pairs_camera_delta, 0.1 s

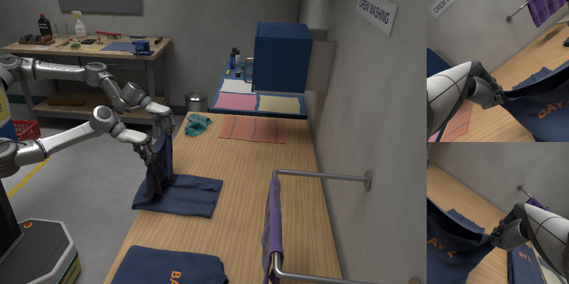R -249 67 1280, 27 86 43, 94 -13 -33, 0, tips 16 38 135, 25 52 135, 9 56 137, -11 52 132. L -197 -42 1459, 28 86 43, -93 13 33, 0, tips 16 -39 135, 25 -52 135, 9 -54 136, -11 -51 131. Base. Camera 1749, 1 -86 -51

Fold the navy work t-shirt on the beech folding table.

R: position x=+21 y=+22 z=+7 rotation rx=+0.5 ry=-1.1 rz=+1.9 grip=+1 thumb thumb_x=+5 thumb_y=+39 thumb_z=-18 index index_x=-6 index_y=-19 index_z=-10 middle middle_x=-4 middle_y=-15 middle_z=-8 ring ring_x=+0 ring_y=+1 ring_z=+0 | L: position x=+21 y=+23 z=+7 rotation rx=+0.5 ry=-1.1 rz=+1.9 thumb thumb_x=+5 thumb_y=-38 thumb_z=-18 index index_x=-5 index_y=+19 index_z=-10 middle middle_x=-4 middle_y=+13 middle_z=-7 ring ring_x=+0 ring_y=+0 ring_z=+0 | base forward=+0 left=+0 turn_left=+0.0
